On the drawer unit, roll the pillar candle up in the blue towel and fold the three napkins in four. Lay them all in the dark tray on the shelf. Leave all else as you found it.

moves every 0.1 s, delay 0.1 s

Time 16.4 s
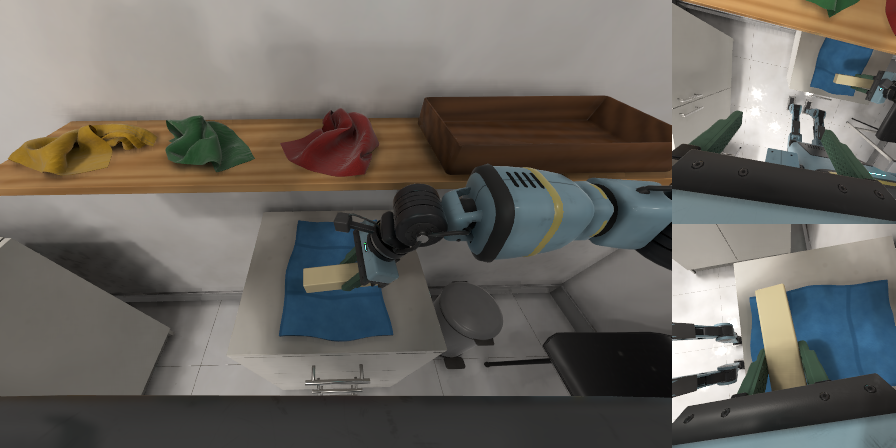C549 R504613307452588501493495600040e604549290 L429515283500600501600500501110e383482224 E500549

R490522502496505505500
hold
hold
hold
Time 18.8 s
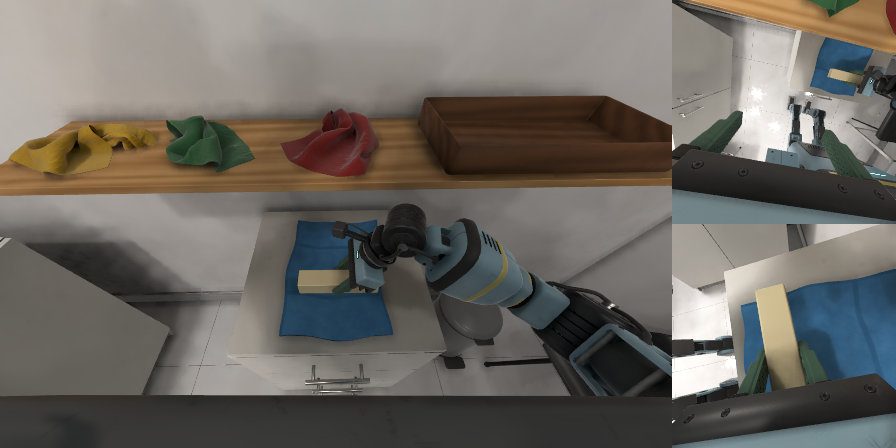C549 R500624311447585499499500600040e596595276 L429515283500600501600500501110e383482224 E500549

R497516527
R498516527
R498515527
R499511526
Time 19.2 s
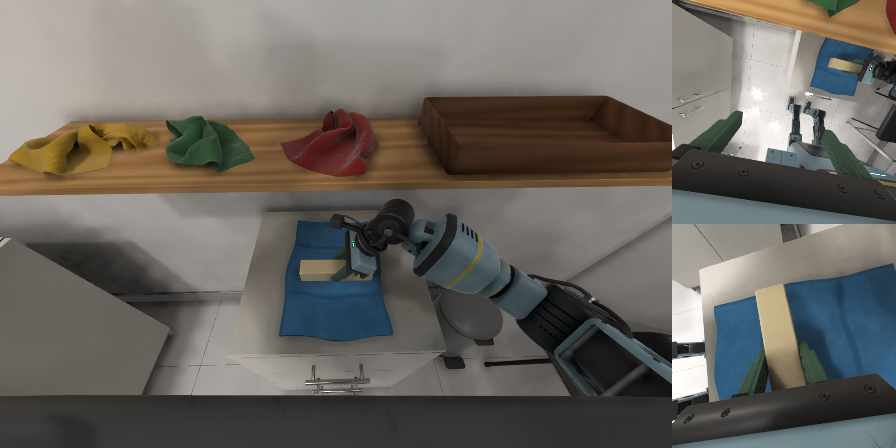C549 R499631322447585499499500600040e591595278 L429515283500600501600500501110e383482224 E500549

R499507525
R500505525
R500505525
R499505524
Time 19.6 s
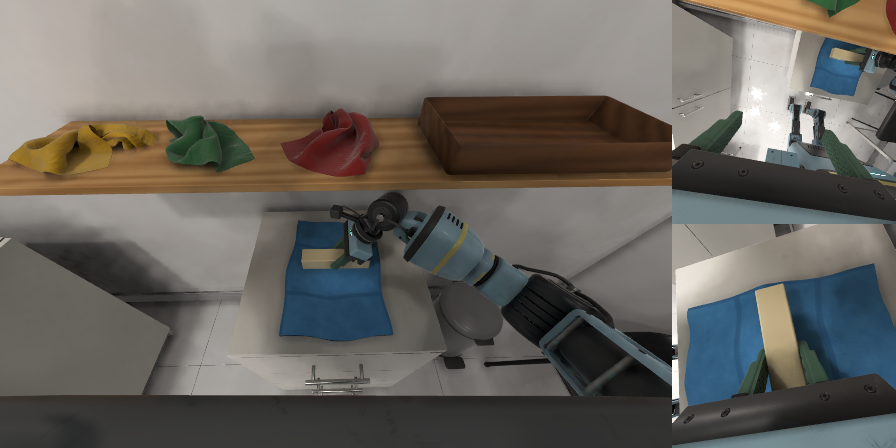C549 R499635333448585499499500600040e585594282 L429515283500600501600500501110e383482224 E500549

R499506522
R500505515501500501500
R501505505
R500505500
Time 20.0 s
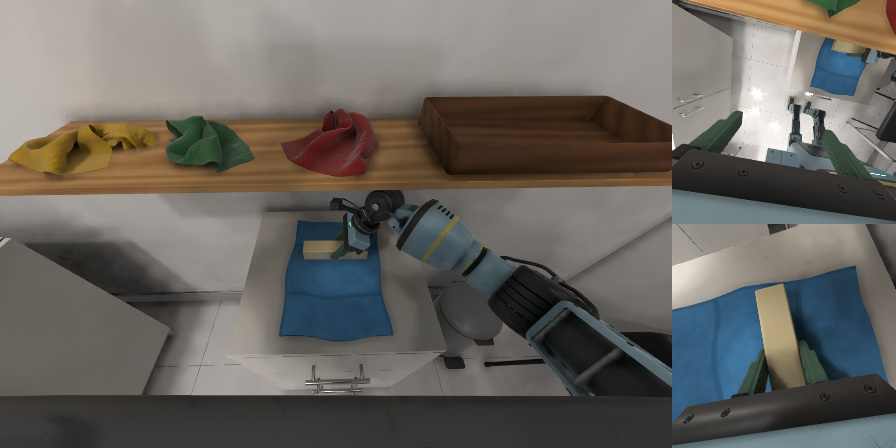C549 R499638341447585499499500600040e580592284 L429515283500600501600500501110e383482224 E500549

R500505499
R500505499
R500505500
hold
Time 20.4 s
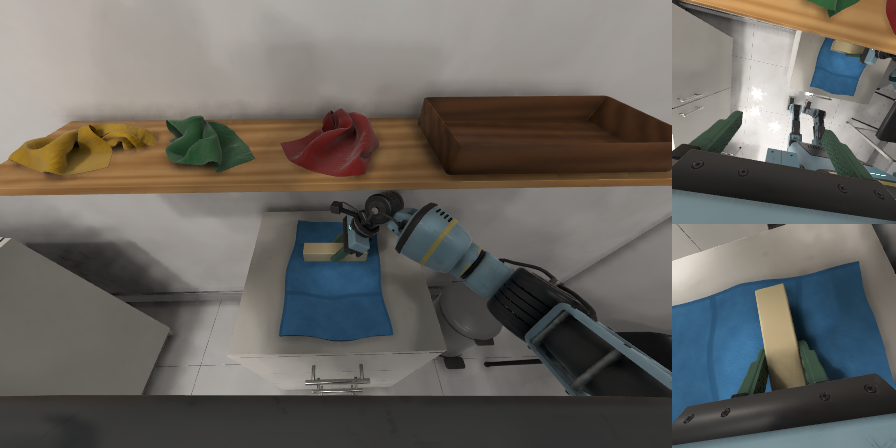C549 R498641341447585500499500600040e579593284 L429515283500600501600500501110e383482224 E500549

R500500500
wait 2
R500501500
R500503500
hold
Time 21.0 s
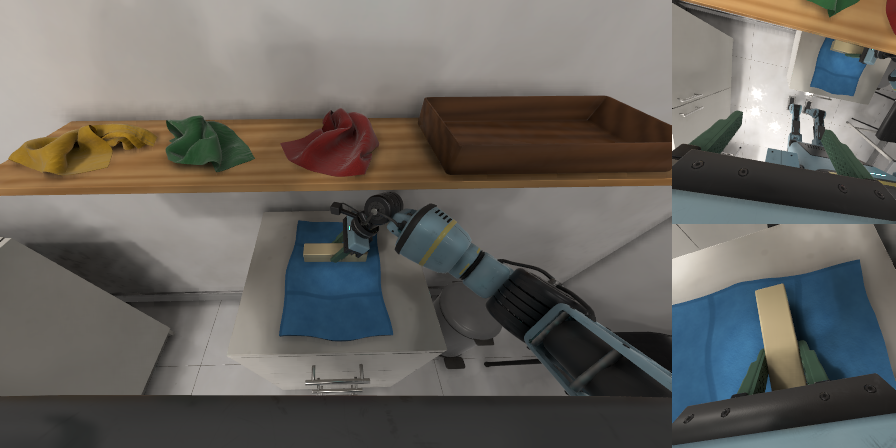C549 R498641341447585500499500600040e579593284 L429515283500600501600500501110e383482224 E500549

hold
hold
R500500500500500500524
R500499500
hold
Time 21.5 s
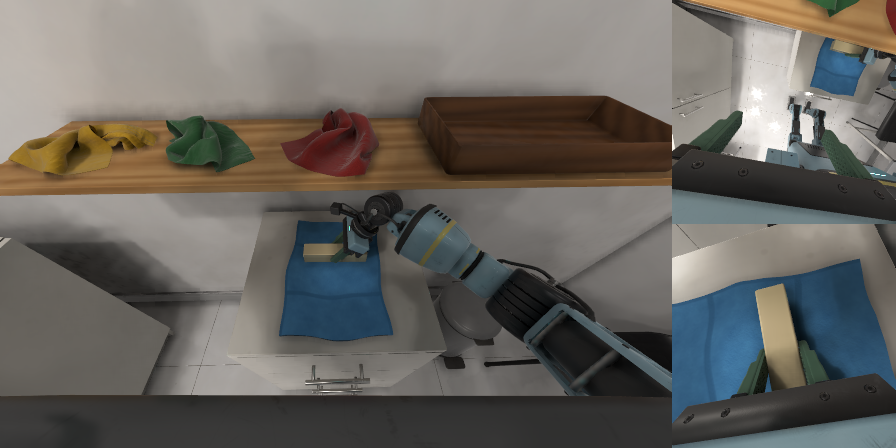C549 R498641341447585500499499600054e579593284 L429515283500600501600500501110e383482224 E500549

R503498500500500501500
R512493500500500505500
R522488500500500509500
R527486500500500511500
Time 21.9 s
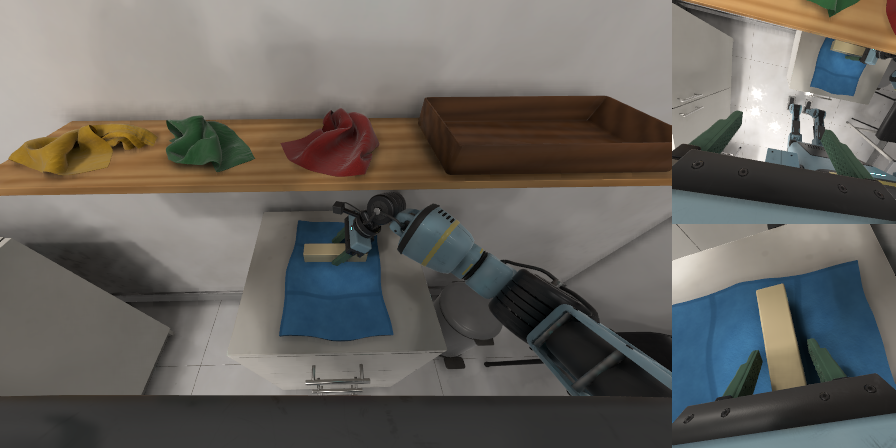C549 R500640341445583500499499600064e582593283 L429515283500600501600500501110e383482224 E500549

R528487501499501511500
R531492506500505509500
R536498511500509506500
R538501514500511504500
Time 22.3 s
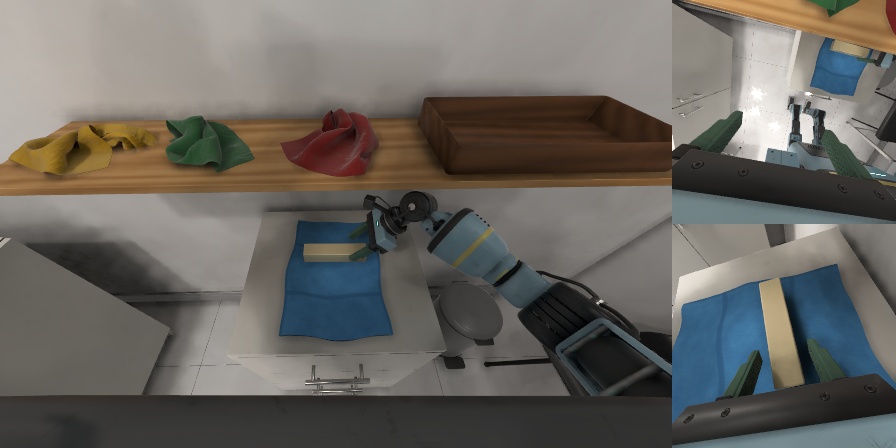C549 R513635342433574502502500600064e593595277 L429515283500600501600500501110e383482224 E500549

R536502515500512503497
R521503518500512501500
R504503521499513499497e494503502
R494503522499514498500
